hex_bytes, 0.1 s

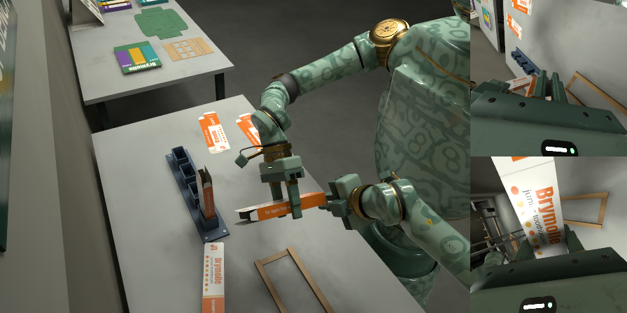R 107 621 476, 18 70 -69, -42 69 59, 53. L 196 646 526, -42 69 58, 35 72 -60, 11. Base. Camera 847, -1 68 73, 100 2 0

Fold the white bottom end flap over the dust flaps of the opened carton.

8008008008008008008CA7E88048027F78009B0E6C800800800
